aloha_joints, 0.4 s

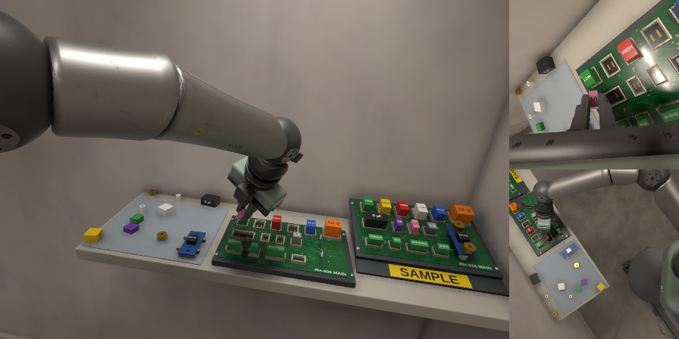R joints 43 59 53 74 -16 59 -12, 680 -47 77, 13 49 -86, 21 -86 -46, 12. Torso joints 509. Base. Camera 323 -486 401, 61 70 -37, 77 -63 6
[0.746, 1.033, 0.933, 1.296, -0.275, 1.022, -0.207, 0.10, 0.509, 0.000, 0.000, 0.000]

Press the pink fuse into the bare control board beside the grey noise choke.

[0.912, 1.099, 1.050, 1.379, -0.459, 0.698, -0.743, 0.00, 0.509, 0.000, 0.000, 0.000]
